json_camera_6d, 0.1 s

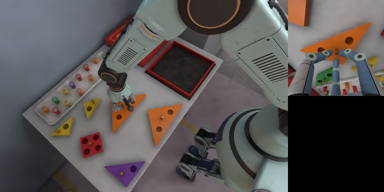R -95 32 751, 1 47 88, -100 3 -1, 20, tips 0 -19 147, 15 9 146, -16 9 146. Base. Camera 1514, -1 -47 -88
{"arm": {"position": [-0.095, 0.032, 0.751], "rotation": [0.035, 0.882, -0.470, -0.999, 0.034, -0.010], "gripper": 0.020, "thumb": [0.000, -0.019, 0.147], "index": [0.015, 0.009, 0.146], "middle": [-0.016, 0.009, 0.146]}, "base": [0.000, 0.000, 0.000]}

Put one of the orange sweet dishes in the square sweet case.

{"arm": {"position": [-0.095, 0.040, 0.764], "rotation": [0.037, 0.882, -0.470, -0.999, 0.036, -0.011], "gripper": 0.021, "thumb": [0.000, -0.019, 0.146], "index": [0.016, 0.009, 0.146], "middle": [-0.016, 0.009, 0.146]}, "base": [0.000, 0.000, 0.000]}
